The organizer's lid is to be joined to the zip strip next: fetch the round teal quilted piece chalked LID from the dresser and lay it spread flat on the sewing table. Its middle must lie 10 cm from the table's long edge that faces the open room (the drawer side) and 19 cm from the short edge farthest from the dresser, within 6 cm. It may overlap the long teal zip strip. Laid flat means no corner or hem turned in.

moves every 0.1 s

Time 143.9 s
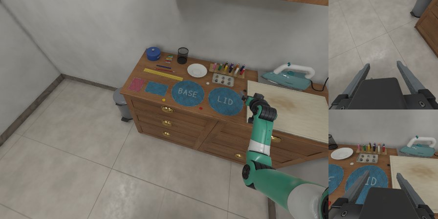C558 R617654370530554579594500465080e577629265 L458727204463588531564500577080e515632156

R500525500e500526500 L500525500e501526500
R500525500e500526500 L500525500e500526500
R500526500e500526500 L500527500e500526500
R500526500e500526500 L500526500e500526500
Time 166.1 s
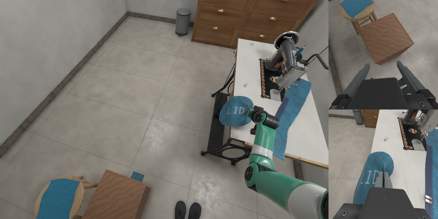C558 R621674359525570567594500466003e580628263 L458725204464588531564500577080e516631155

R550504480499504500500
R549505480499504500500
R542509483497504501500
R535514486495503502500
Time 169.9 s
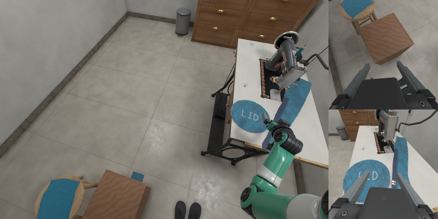C558 R639659335545556570584500446080e572632246 L458725204463588531564500577080e516631155

hold
hold
hold
hold
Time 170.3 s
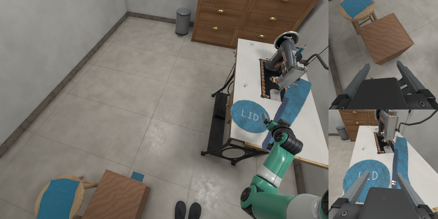C558 R639659335545556570584500446080e572632246 L458725204463588531564500577080e516631155

done
